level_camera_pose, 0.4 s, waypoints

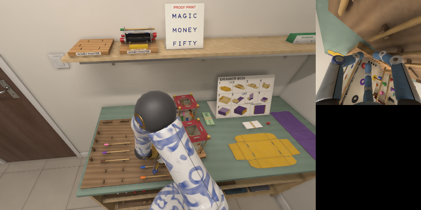R 91 722 355, 61 74 27, -40 0 91, 27, tips 0 -21 146, 18 11 146, -20 11 147. Base. Head -2 43. Camera 1564, 0 68 73, 100 0 0
R523680339561574527460500591027t500500500i500500500m500500500 B500500500 E500500

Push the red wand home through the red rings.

R516678338561574527460500592041t500496500i504503500m492504500
